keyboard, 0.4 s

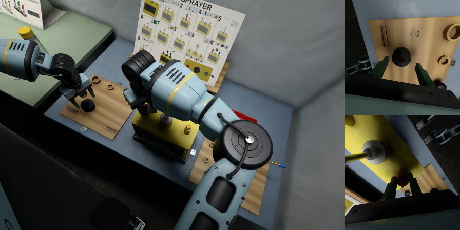R -64 565 325, 0 100 0, -81 0 -58, 31. L -356 705 440, 0 100 -1, 65 1 76, 71. Base. Camera 769, 5 88 47, 100 -6 0

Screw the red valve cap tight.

R> e44 x30
